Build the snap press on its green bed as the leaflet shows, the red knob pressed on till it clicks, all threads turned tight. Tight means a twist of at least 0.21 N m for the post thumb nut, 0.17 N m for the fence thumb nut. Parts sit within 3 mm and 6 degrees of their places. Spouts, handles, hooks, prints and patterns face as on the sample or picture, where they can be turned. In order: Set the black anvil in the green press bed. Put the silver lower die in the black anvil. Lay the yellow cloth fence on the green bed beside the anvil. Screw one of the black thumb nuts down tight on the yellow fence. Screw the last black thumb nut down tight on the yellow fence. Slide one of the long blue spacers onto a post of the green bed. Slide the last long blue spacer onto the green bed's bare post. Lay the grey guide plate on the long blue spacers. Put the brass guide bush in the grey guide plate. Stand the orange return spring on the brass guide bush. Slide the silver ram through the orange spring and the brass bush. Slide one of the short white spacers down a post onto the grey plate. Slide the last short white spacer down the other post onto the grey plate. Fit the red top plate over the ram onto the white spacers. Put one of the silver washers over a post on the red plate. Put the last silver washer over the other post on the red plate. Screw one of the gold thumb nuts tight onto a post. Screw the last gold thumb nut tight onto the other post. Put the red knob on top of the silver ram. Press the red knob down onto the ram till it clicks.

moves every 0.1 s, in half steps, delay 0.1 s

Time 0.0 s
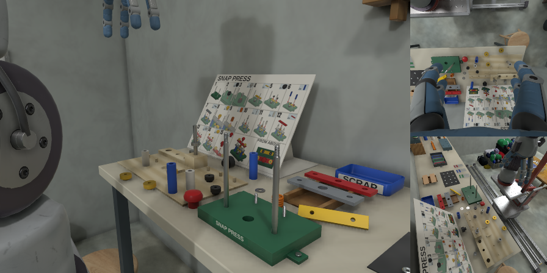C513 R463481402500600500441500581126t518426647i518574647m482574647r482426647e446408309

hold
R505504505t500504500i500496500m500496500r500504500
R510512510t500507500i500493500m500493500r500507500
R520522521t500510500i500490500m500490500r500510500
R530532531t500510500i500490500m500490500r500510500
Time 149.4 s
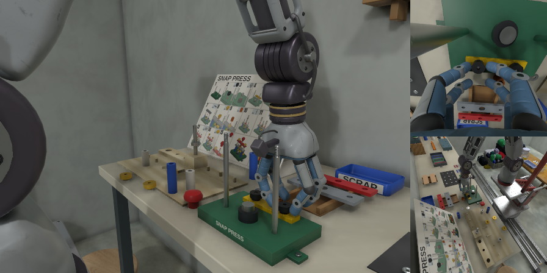C513 R537561372508600505432502574023t519481647i518520646m482519647r482481646e488420338

Rt499500500i500501500m500495500r500505500
Rt500510496i500485495m500487495r500513495
R500502500t500521490i500469485m500473485r500526486
R500502500500502500500t500530484i500458475m500465476r500535477
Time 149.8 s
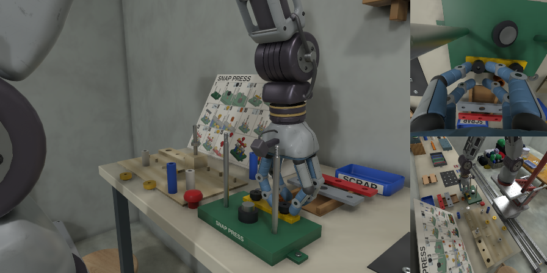C513 R537561372508600505432502574020t518482647i518519647m482512646r482488646e488420338

R502500498498524498500i500460475m500473481r500527482
R505500493497554496500t500530484i500459475m500472482r500528482
R506500491497578496500r500527482
R504500489497592494500
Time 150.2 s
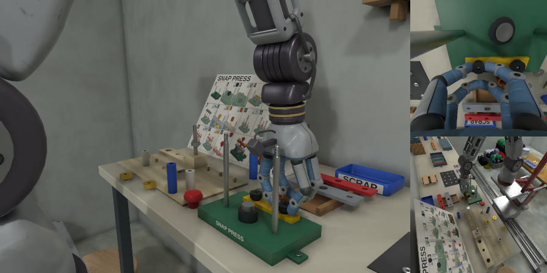C513 R537561372509600503440503580017t518484646i518517646m482505642r482495642e487421338

R504500487497598494500
R501498485497604494500t500528485i500460477m500473483r500526484
R499498486497608494500
R495498485497614493500i500461477m500474483
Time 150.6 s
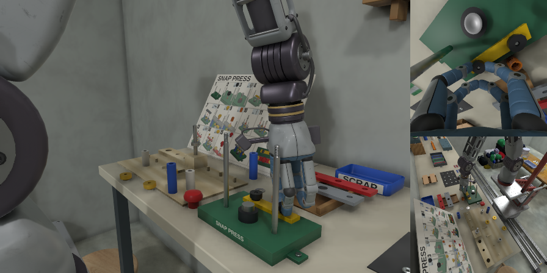C513 R538561369511599494509505599017t519484646i518517646m482505642r482495642e487421340

R493498485497618493500
R489498488495622493500t500527486i500462478m500475484r500525484
R488498490495624495500
R486500492497624494500t500526486i500463479m500476485r500524485
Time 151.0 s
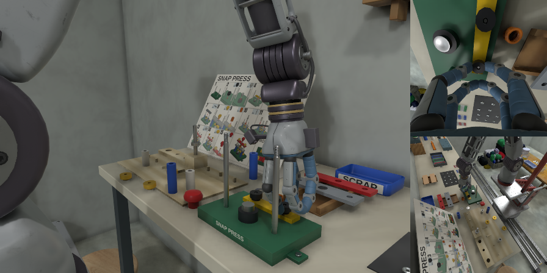C513 R536561366506598484578505563017t519484646i518517646m482505642r482495642e488422342

R485500495497624494500
R484498499497624494500
R484500503497624494500
R487500505497624494500
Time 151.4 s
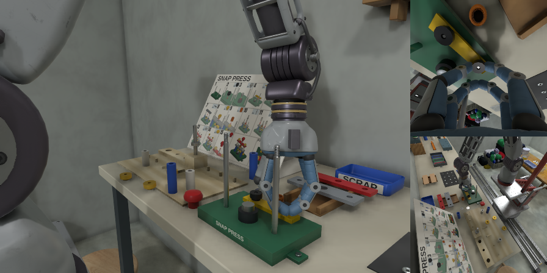C513 R533561365495598481598502482017t519484646i518517646m482505642r482495642e491423342

R487500509497620494500
R491500508497604494500
R493500507497586496500t500528486i500462478m500475484r500525484
R495500507497570496500
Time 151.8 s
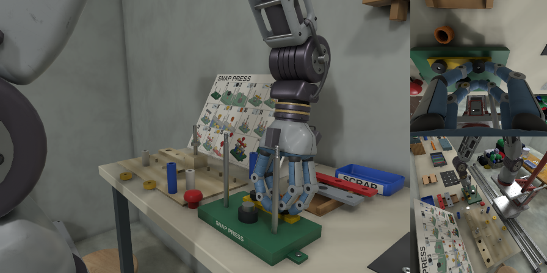C513 R530561367486598487556497417017t519484646i518516646m482505642r482495642e492424341

R497500507497562496500t500528485i500461477m500474483r500526483
R497500505497556496500
R499500504498556498500
R499498506498556498500
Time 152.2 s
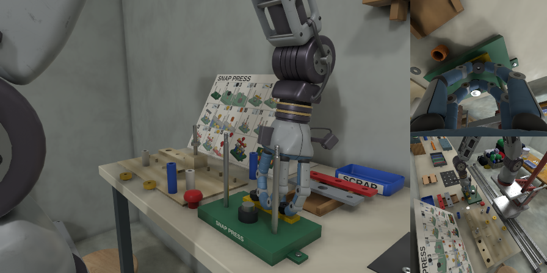C513 R530561369483598493514495401017t518484646i518517646m482505642r482495642e493424340

R499500506498558498500
R499500506499556496500
R501500504499554496500
R501500504498542498500
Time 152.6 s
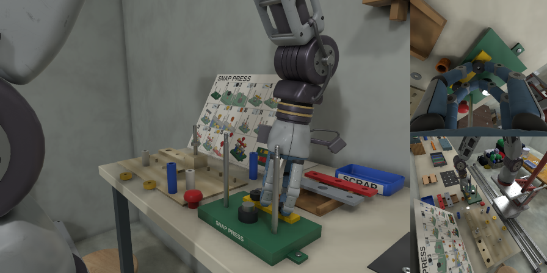C513 R530561370483598497481494402016t518484646i518516646m482505642r482495642e493423339

R500500502498528500500
R500500502500520500500t501527486i499462478m500475484r500525484
R500500500500520498500
R500500500498520498500
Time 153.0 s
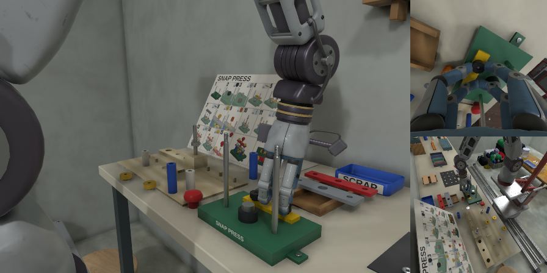C513 R530561371484599501456494411016t517484646i518516646m482505642r482495642e492423339

R500500502498520498500i499462478
R500500500500500500500i499463478
Ri499462478
Ri498462478
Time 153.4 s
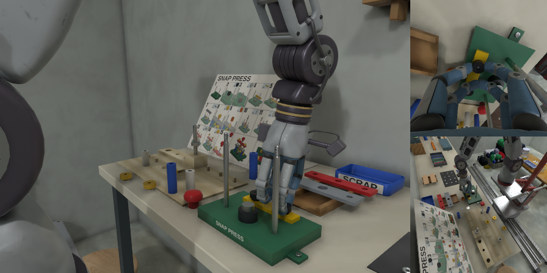C513 R530561371485599502448494415016t517484646i518516646m482505642r482495642e492423339

Ri498462478
Ri498462478
Rt501526487i498464479m500476485r500524485
R500500500500500500500t501513495i499481492m500488494r500512494
R500498500500496500500t500499500i500499500m500499500r500501500
R500496500498494500500i500501500m500501500r500499500
hold
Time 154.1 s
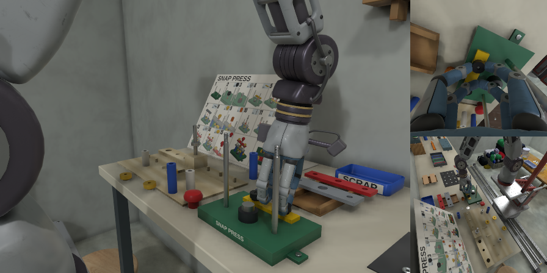C513 R530561371485599502451494413018t517483646i518517647m482506643r482494643e492423339

R500494502t500500499m500500499r500500499
R502490502t500499499i500500499m500501499r500499499
R505478507t500495500i500504500m500506501r500494501
R509464515i500505500m500511503r500489503
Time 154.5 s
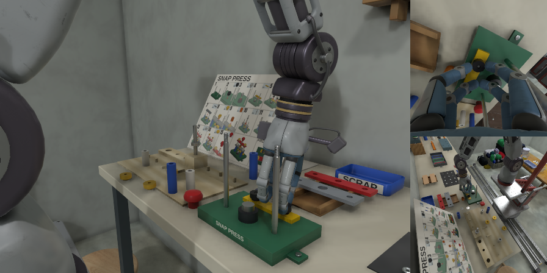C513 R530560371485599501453494412022t517481646i518519647m482507643r482492642e491423339

R507466515t501497501i500504500m500512503r500488503
R503482507i500501500m500510503r500491503
Rr500494501
Rm500504501r500497501
